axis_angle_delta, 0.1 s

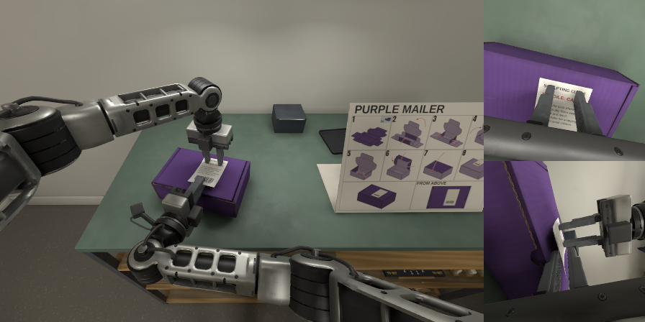R 438 110 99, 95 -28 -13, 13 -3 99, 12. L 533 83 92, 1 0 -100, -26 -96 0, 30. Base. Head 0 46. Camera 119 0 512, 70 0 -72, 0 -100 0

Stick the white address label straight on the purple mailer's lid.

right position: -2.3 0.4 0.5; rotation: 0.06 0.99 0.09 0.7; gripper: 1.2
left position: 0.0 0.0 -0.2; rotation: -0.84 -0.05 -0.54 0.1
base: 0.0 0.0 0.0
head: -0.1 0.0
